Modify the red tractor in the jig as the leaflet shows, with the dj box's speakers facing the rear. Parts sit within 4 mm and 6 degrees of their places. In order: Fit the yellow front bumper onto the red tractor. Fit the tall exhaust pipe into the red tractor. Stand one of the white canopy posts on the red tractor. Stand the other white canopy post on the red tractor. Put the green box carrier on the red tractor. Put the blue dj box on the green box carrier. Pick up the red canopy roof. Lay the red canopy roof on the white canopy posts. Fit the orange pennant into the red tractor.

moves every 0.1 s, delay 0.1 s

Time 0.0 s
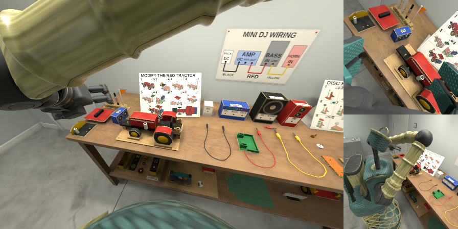C540 R434557327476566571588484544112e562481291 E526539

hold
B500500497
B500500487
B500500475
B500500463
R501500500 B500500452
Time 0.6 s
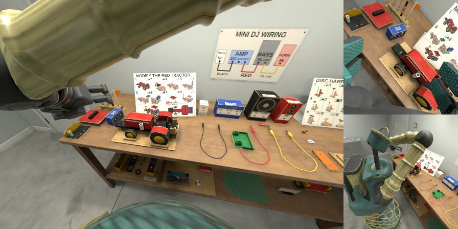C540 R434557327476566571588484544112e561481291 E526539

R501500500 B500500442
B500500434
R501499500 B500500429
B500500426
B500500424
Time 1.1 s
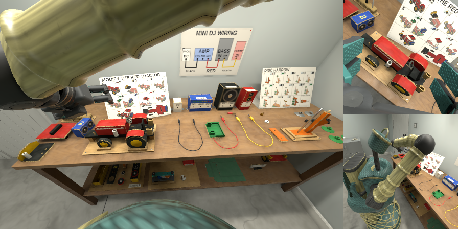C540 R434557327476566571588484544112e560481292 E526539

B500500424
B500500427
B500500433
B500500440
B500500448
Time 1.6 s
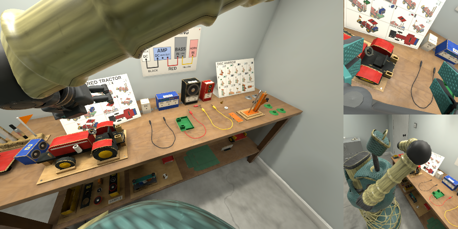C540 R434557327476566571588485544112e561481292 E526539

B500500459
B500500471
R499500500 B500500483
R498500499 B499500494
B494500500
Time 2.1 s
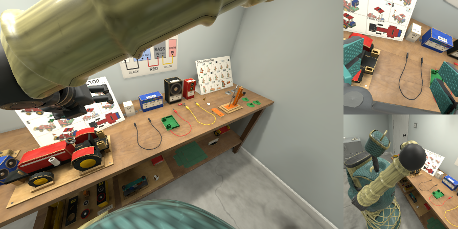C540 R434556327476566571588485544112e563481291 E526539

B487500501
B479500501
B472500500
B465500500
B458500500
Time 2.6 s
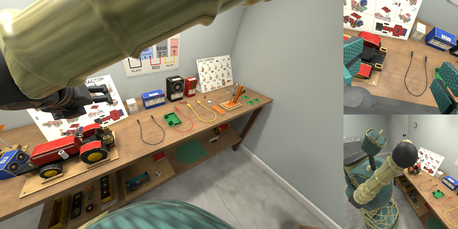C540 R434557327476566571588485544112e563481292 E526539

B452500500
B446500500
B441500500
B437500500
B433500500
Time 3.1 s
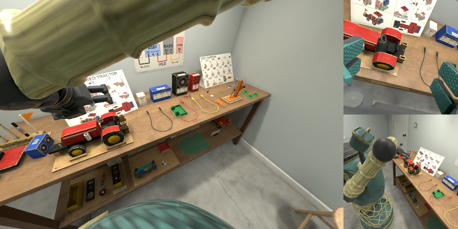C540 R434557327476566571588484544112e564481294 E526539

B431500500
B429500500
B428500500
B429500500
B430500500
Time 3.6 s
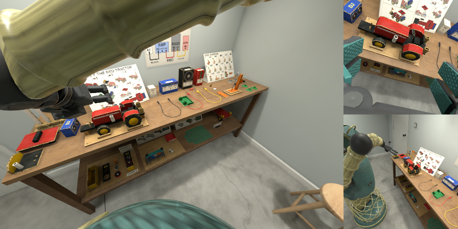C540 R434556327476566571588484544112e564481294 E526539

B432500500
B435500500
B438500500
B442500500
B448500500
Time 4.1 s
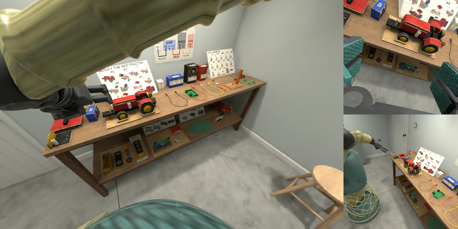C540 R434556327476566571588484544112e564481293 E526539

B454500500
B460500500
B467500500
B474500500
B482500500
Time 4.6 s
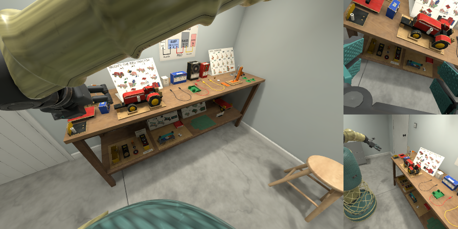C540 R434556327476566571588484544112e563481292 E526539

B489500500
B496500501
B500500507
B501500517
B501500528
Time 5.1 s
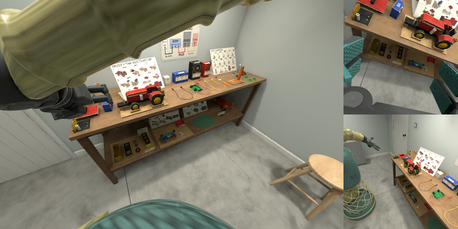C540 R434556327476566571588484544112e563481290 E526539

R498500499 B500500537
B500500546
B501500554
B501500562
B500500568
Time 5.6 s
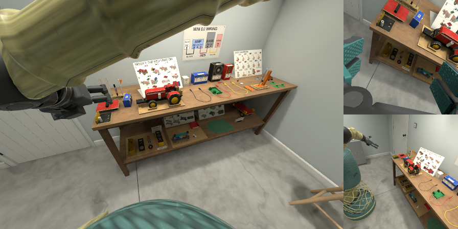C540 R433556327476566571588484544112e564481289 E526539

R499500499 B500500573
B500500576
B500500579
B500500580
R499500500 B500500580
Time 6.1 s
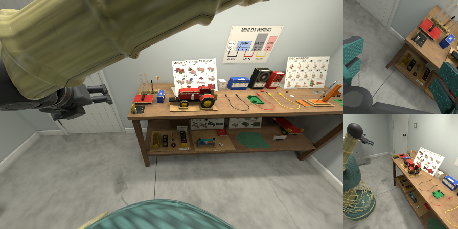C540 R433557327476566571588484544112e564481288 E526539

B500500578
B500500575
B500500571
B500500566
B500500560
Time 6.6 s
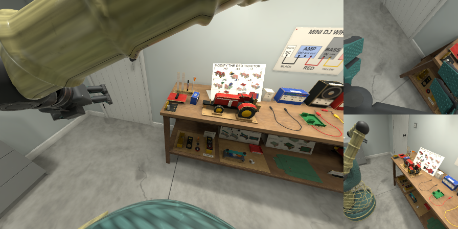C540 R433557327476566571588484544112e564481289 E526539

R501500500 B500500552
B500500543
B500500534
B500500525
B500500515
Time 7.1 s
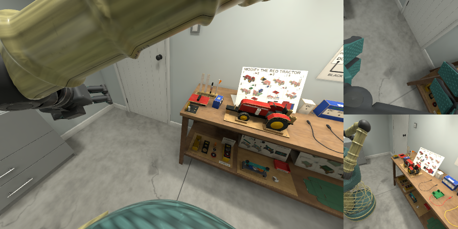C540 R433557327476566571588484544112e563481290 E526539

R501500500
hold
hold
hold
hold
E488498
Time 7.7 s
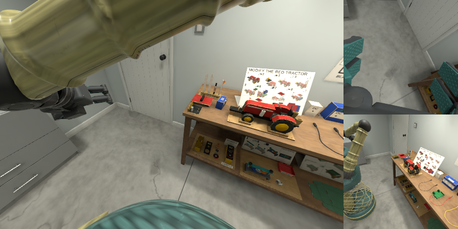C540 R434557327476566571588484544112e562481291 E526539

E463493
E429486
E398480
E380476
E378476
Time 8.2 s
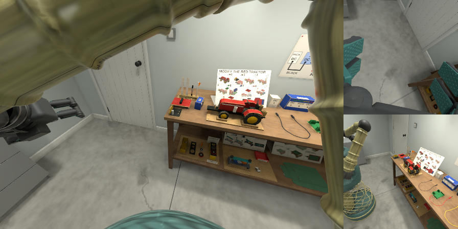C537 R411558307460566563575484564112e545482303 E512537

E394479
E425485
hold
hold
hold
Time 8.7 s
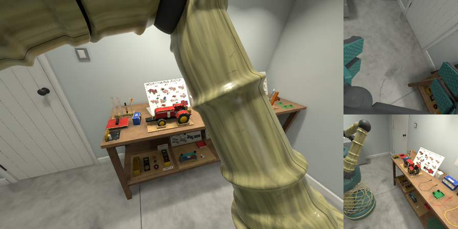C531 R384560252434566535534484593112e502484314 E482531

hold
hold
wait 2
R500504510500502500463
R501509522500504501500
R502514535499507502500
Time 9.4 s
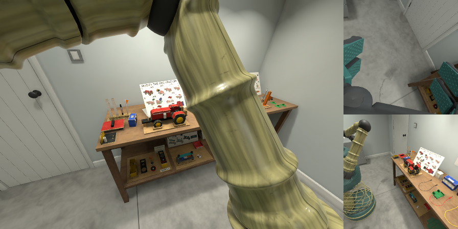C531 R383561251434566535533484593109e500485315 E481530

R503518543499509502500
R503520547499509501500
R503520548499509502500
R503520549500510502500
R503520549500510502500
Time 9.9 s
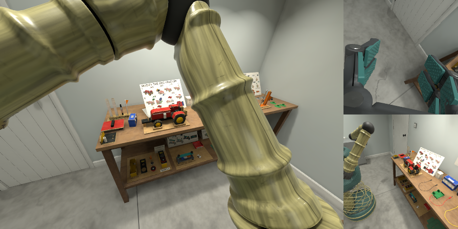C531 R385570274437565543547488588075e505488324 E481530

R503519548500510502500
R504520549500510502500
R504520549500510502500
R503520549500510502500
R503520548500510502500
